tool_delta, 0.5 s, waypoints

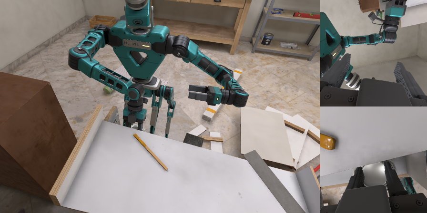R -105 724 561, -7 96 -27, -96 0 27, 44. L 152 538 645, -98 -3 17, -15 -36 -92, 94. Camera 846, 2 70 71, 100 -3 0

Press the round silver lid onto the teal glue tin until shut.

R493501520500499500500 L501501500500500500500
